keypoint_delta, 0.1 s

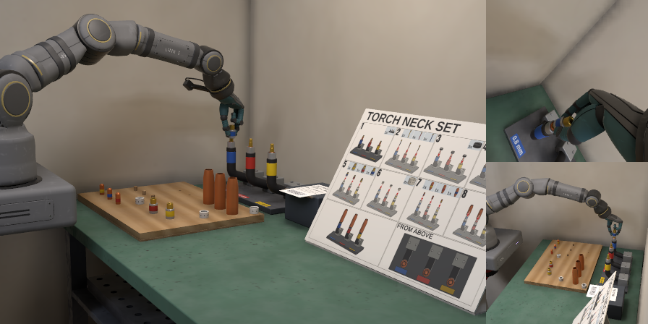R -27 230 1688, 0 100 0, 66 0 75, 7, tips 12 25 104, 13 51 105, 6 38 53. Base. Camera 396, 0 18 98, 100 -1 0

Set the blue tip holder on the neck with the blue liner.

R500502500504500506494500495t501511497i501490497m500500500 B500500500
